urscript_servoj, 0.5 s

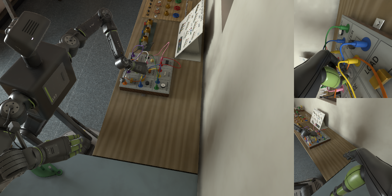R joints 72 74 -24 106 -52 98 -162, 324 -279 452, -31 38 -87, 77 64 1, 96, tips 15 -12 123, 21 106 124, 4 106 125, -13 107 122, -28 104 102. L joints 64 85 -103 124 9 -72 62, 361 482 65, -6 61 -79, -100 -9 0, 1, tips 16 -35 124, 17 -58 126, 7 -44 66, -10 -42 58, -22 -42 52. Torso joints 470. Base. Camera 722 -526 1247, -18 56 -81, 94 34 2
servoj([1.2521, 1.2873, -0.4194, 1.8461, -0.9123, 1.7058, -2.8330]) # right
rq_move(0) # right
set_thumb([0.015, -0.012, 0.123]) # right
set_index([0.021, 0.106, 0.124]) # right
set_middle([0.004, 0.106, 0.125]) # right
set_ring([-0.013, 0.107, 0.122]) # right
set_little([-0.028, 0.104, 0.102]) # right
servoj([1.1115, 1.4844, -1.7917, 2.1655, 0.1618, -1.2589, 1.0818]) # left
rq_move(252) # left
set_thumb([0.016, -0.035, 0.124]) # left
set_index([0.017, -0.058, 0.126]) # left
set_middle([0.007, -0.044, 0.066]) # left
set_ring([-0.010, -0.042, 0.058]) # left
set_little([-0.022, -0.042, 0.052]) # left
set_torso([0.470])
set_base([0.000, 0.000, 0.0000])

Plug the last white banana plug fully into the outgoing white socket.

servoj([1.2521, 1.2858, -0.4203, 1.8449, -0.9141, 1.7059, -2.8336]) # right
servoj([1.1674, 1.7036, -1.6874, 2.1131, 0.5602, -0.8015, 0.9282]) # left
rq_move(233) # left
set_thumb([0.015, -0.031, 0.124]) # left
set_index([0.016, -0.063, 0.125]) # left
set_middle([0.006, -0.043, 0.073]) # left
set_ring([-0.010, -0.041, 0.063]) # left
set_little([-0.021, -0.039, 0.060]) # left
set_base([0.000, 0.000, -0.0002])
